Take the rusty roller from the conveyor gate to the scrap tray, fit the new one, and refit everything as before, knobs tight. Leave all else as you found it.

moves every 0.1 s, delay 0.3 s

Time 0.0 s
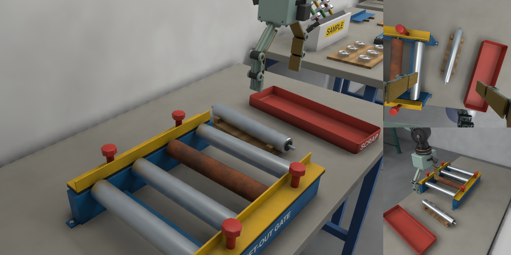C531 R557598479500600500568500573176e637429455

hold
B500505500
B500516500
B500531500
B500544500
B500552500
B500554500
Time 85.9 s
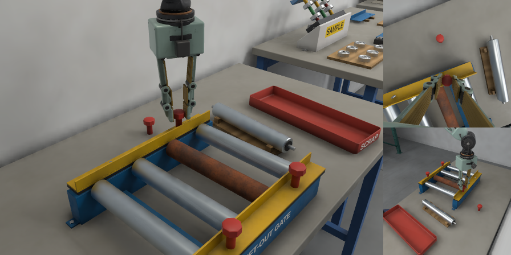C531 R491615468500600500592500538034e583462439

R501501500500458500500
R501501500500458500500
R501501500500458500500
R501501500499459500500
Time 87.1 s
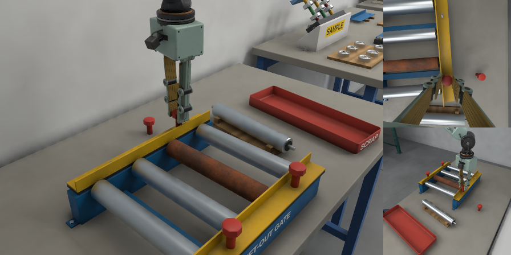C531 R491615468500600500437500577034e583461439

R501501501500458499500
R501501501500458499500
R501501501500458499500
R501501500500458499500
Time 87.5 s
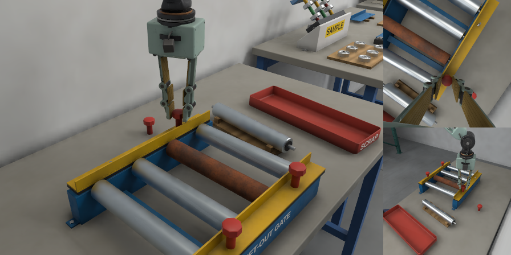C531 R491615468500600500404500526034e583461439

R501501501500458499500
R500501501500465499500
R500501501500480499500
hold
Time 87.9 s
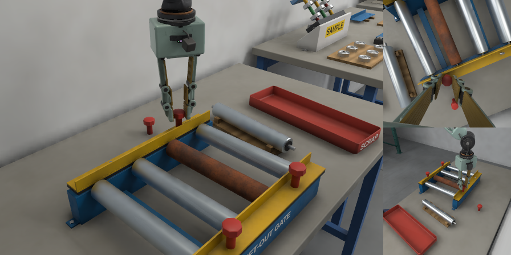C531 R492615468499600500406499465034e583461439

hold
R500501500500518500513
R500501500500535499500
R500501501500542499500
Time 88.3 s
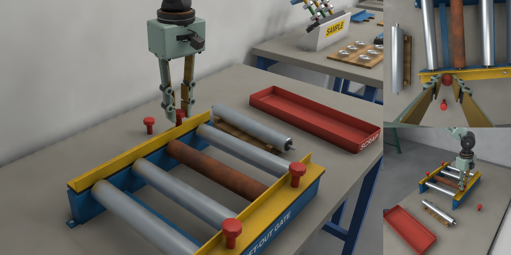C531 R492615468500600500418500443034e583461439

R500501500501543499500
R501500500501543500500
R500499500500542500500
R500499500500541500500
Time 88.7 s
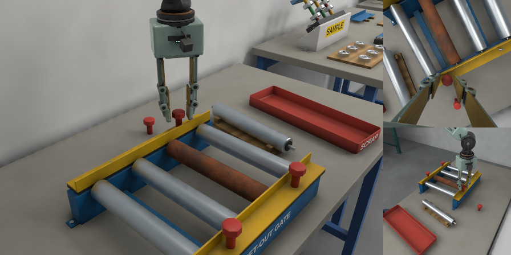C531 R492615468500600500401500487047e583462440

R500500500500542500500
R500501499500542500500
R500500500500542500500
R500500500500541500500
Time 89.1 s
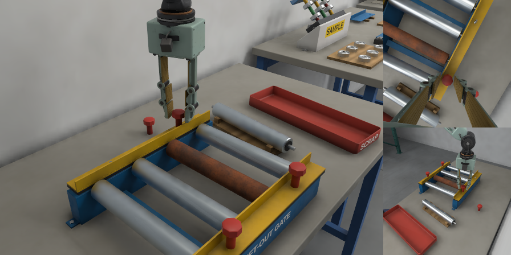C531 R492615468500600500412500547047e583462439

R500500500500542500500
R500500500500542500500
R500500500500542500500
R500500500500541500500
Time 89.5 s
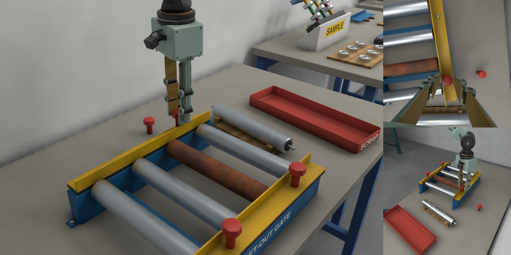C531 R492615468500600500456500590047e583462439

R500500500500542500500
R500500500500542499500
R500500500500542500500
R499500500500541500500
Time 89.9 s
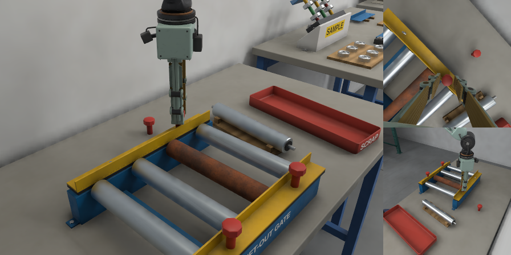C531 R492615468500600500516500599047e583461439

R500500500500541500500
R500500500500542500500
R500500500500542500500
R500499500500541500500
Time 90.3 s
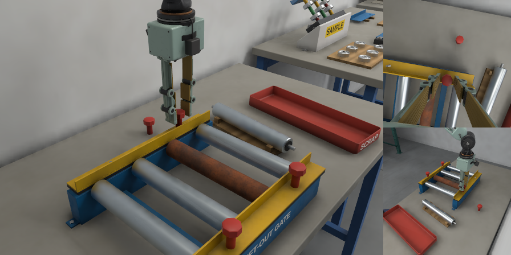C531 R492615468500600500571500571047e583462439

R500500500500542500500
R500501500500542500500
R500500500500541500500
R500500500500541500500
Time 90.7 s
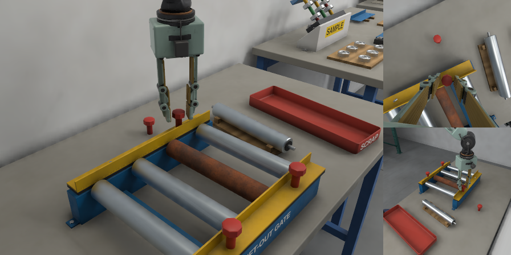C531 R492615468500600500599500516047e583462439

R500500500500542500500
R500500500500542500500
R500500500500542500500
R500500500500541500500
